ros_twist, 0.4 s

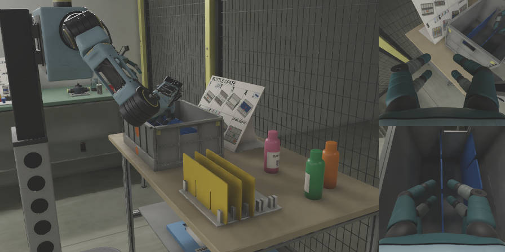R 392 21 138, 3 71 -71, 100 -2 3, 20, tips 19 -18 131, 19 18 131, -19 18 131, -19 -18 131. L 422 421 274, 54 -54 -64, -70 -71 0, 40, tips 19 28 131, 19 -28 131, -19 -28 131, -19 28 131. Base. Camera -138 -1371 525, 42 87 -27, 90 -44 -2

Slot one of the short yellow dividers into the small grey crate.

right_twist: {linear: {x: -0.006, y: -0.174, z: 0.109}, angular: {x: -0.28, y: 0.01, z: 0.01}}
right_gripper: {position: 0.021}
right_thumb: {thumb_x: 0.000, thumb_y: 0.000, thumb_z: 0.000}
right_index: {index_x: 0.000, index_y: 0.000, index_z: 0.000}
right_middle: {middle_x: 0.000, middle_y: 0.000, middle_z: 0.000}
right_ring: {ring_x: 0.000, ring_y: 0.000, ring_z: 0.000}
left_twist: {linear: {x: 0.000, y: 0.000, z: 0.000}, angular: {x: 0.00, y: 0.00, z: 0.00}}
left_gripper: {position: 0.040}
left_thumb: {thumb_x: 0.000, thumb_y: 0.000, thumb_z: 0.000}
left_index: {index_x: 0.000, index_y: 0.000, index_z: 0.000}
left_middle: {middle_x: 0.000, middle_y: 0.000, middle_z: 0.000}
left_ring: {ring_x: 0.000, ring_y: 0.000, ring_z: 0.000}
cmd_vel: {linear: {x: 0.000, y: 0.000}, angular: {z: 0.000}}
